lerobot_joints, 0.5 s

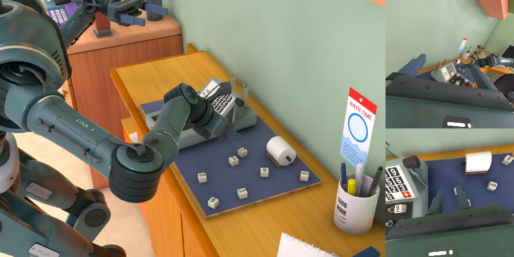R joints 67 56 -82 118 -143 60 60, 525 -190 832, 68 16 -72, 23 -97 0, 30. L joints 6 44 9 138 -101 48 -6, 426 172 1039, 68 -73 -7, -73 -68 7, 110. Torso joints 300. Base. Camera 127 -1144 1524, 25 80 -55, 95 -32 -4
{"right_j1.pos": 67.2, "right_j2.pos": 56.4, "right_j3.pos": -81.6, "right_j4.pos": 118.3, "right_j5.pos": -143.4, "right_j6.pos": 59.6, "right_j7.pos": 59.8, "right_grip.pos": 27, "left_j1.pos": 6.1, "left_j2.pos": 43.9, "left_j3.pos": 9.0, "left_j4.pos": 138.2, "left_j5.pos": -101.4, "left_j6.pos": 47.5, "left_j7.pos": -6.4, "left_grip.pos": 100, "t1.pos": 300.0, "forward.pos": 0.0, "left.pos": 0.0, "turn_left.pos": 0.0}

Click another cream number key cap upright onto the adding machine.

{"right_j1.pos": 65.2, "right_j2.pos": 56.8, "right_j3.pos": -82.4, "right_j4.pos": 112.4, "right_j5.pos": -143.9, "right_j6.pos": 52.0, "right_j7.pos": 56.0, "right_grip.pos": 27, "left_j1.pos": 6.1, "left_j2.pos": 43.8, "left_j3.pos": 9.0, "left_j4.pos": 138.1, "left_j5.pos": -101.3, "left_j6.pos": 47.5, "left_j7.pos": -6.4, "left_grip.pos": 100, "t1.pos": 300.0, "forward.pos": -0.1, "left.pos": 0.0, "turn_left.pos": 0.0}
